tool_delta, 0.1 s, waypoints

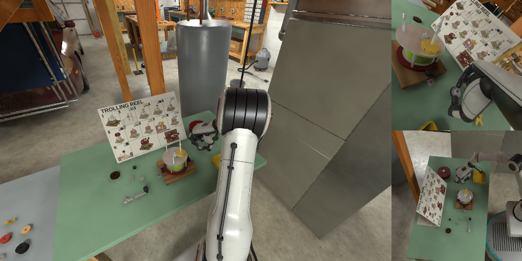R 26 688 684, -2 100 2, -85 -3 52, 16, tips 24 40 155, 25 90 157, 9 64 89, -14 60 80, -31 60 72. Base. Camera 722, 0 64 77, 100 0 0

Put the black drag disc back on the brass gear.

R536510438500500500484t501511496i501490496m500500500r500501499l501499501 B500500500
